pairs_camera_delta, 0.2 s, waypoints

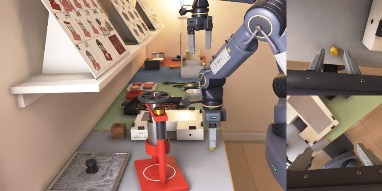R 227 -187 1240, 7 96 28, 68 -25 69, 102. L 238 157 1080, 6 96 28, 14 -29 95, 42. Base. Camera 500, -7 -96 -28

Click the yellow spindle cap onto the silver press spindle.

R: position x=+0 y=+0 z=+0 | L: position x=+1 y=+14 z=+4 rotation rx=+0.1 ry=+0.4 rz=+0.1 | base forward=+0 left=+0 turn_left=+0.0
